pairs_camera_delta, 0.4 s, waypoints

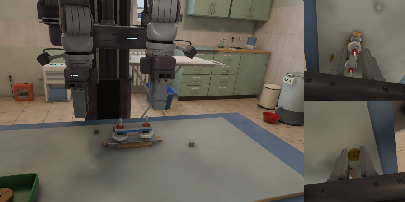R -187 26 560, -6 94 34, -11 -35 93, 24. L 13 4 545, -6 94 33, 26 33 -90, 33. Base. Camera 308, 6 -94 -34

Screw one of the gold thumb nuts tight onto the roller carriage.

R: position x=+86 y=-17 z=-13 rotation rx=+3.4 ry=-46.8 rz=-17.0 grip=-24 | L: position x=+93 y=-7 z=+34 rotation rx=+0.7 ry=-0.4 rz=-0.2 | base forward=+0 left=+0 turn_left=+0.0
